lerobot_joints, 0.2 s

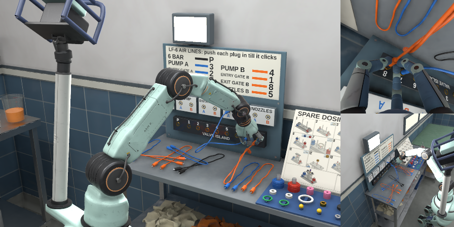R joints 9 33 79 29 27 -131, 695 -65 966, 57 11 -82, -19 98 0, 5, tips 0 -21 145, 5 2 147, -5 1 147. Torso joints 230. Base. Camera -728 -995 1677, 67 67 -32, 70 -71 -3
{"j1.pos": 9.3, "j2.pos": 33.0, "j3.pos": 79.3, "j4.pos": 28.6, "j5.pos": 27.4, "j6.pos": -131.5, "grip.pos": 3, "thumb_x.pos": 0.0, "thumb_y.pos": -21.1, "thumb_z.pos": 144.7, "index_x.pos": 4.8, "index_y.pos": 2.0, "index_z.pos": 147.2, "middle_x.pos": -4.6, "middle_y.pos": 1.1, "middle_z.pos": 146.7, "t1.pos": 229.6, "forward.pos": 0.0, "left.pos": 0.0, "turn_left.pos": 0.0}

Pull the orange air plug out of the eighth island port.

{"j1.pos": 9.3, "j2.pos": 33.1, "j3.pos": 79.2, "j4.pos": 28.5, "j5.pos": 27.4, "j6.pos": -131.4, "grip.pos": 22, "thumb_x.pos": 0.0, "thumb_y.pos": 2.4, "thumb_z.pos": 132.3, "index_x.pos": -29.4, "index_y.pos": -17.0, "index_z.pos": 114.0, "middle_x.pos": 29.6, "middle_y.pos": -16.9, "middle_z.pos": 114.5, "t1.pos": 229.6, "forward.pos": -0.2, "left.pos": 0.0, "turn_left.pos": 0.0}
